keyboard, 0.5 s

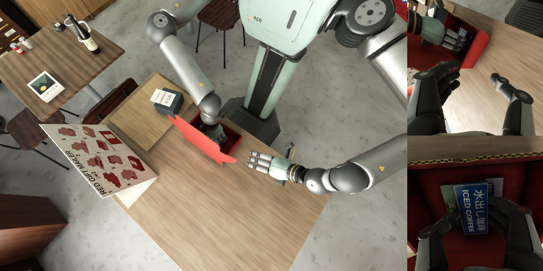R -11 844 321, -1 100 0, 79 0 -62, 49, tips 0 -36 144, 23 30 146, 0 30 147, -23 31 146. L 171 739 177, -56 71 44, 77 64 -6, 59, tips 0 39 145, 23 -38 146, 0 -37 146, -23 -38 147. Base. Camera 894, -6 93 36, 100 6 0

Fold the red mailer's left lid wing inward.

R> f21 w1 x15 L> r1 w1
